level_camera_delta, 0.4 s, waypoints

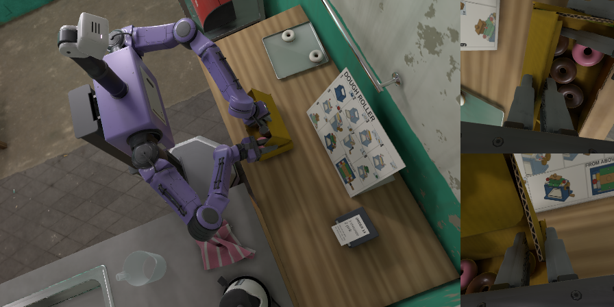R -62 1292 453, 89 34 30, 31 2 -95, 22. L -81 1212 529, 34 93 13, -87 37 -33, 14. Base. Camera 1410, -17 94 31, 98 18 0

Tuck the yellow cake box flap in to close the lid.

R458494468500500500500 L501503501500500501499 B500500501
